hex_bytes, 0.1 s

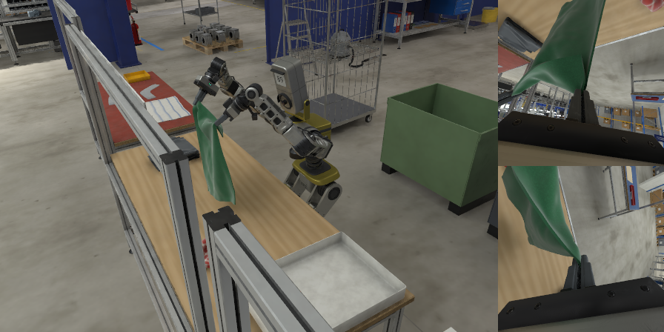R -288 669 1726, -53 70 -47, -63 -70 -33, 3. L -169 669 1496, -75 64 16, -21 -1 -98, 3. Base. Camera 1977, -3 51 86, 100 6 0

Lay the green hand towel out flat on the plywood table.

7F3801801800800800FA68008008007FB7F9729F8D800800800
